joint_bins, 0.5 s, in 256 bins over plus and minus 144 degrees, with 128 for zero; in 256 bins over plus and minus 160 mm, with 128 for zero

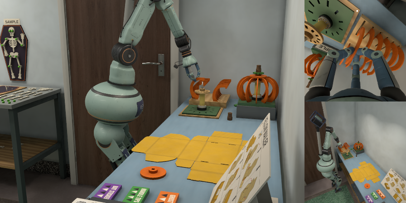R joints -39 15 127 -50 27 1, 364 215 946, 34 -8 -94, 16 99 -3, 2, tips 0 -10 146, 6 6 144, -5 6 144. Torso joints 277. Base. Camera 447 -1857 1307, -16 96 -24, 99 17 -1

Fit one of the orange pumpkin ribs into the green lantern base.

135 116 133 144 129 139 21 128 128 128 128 128 128 127 127 128 128 128 128 128
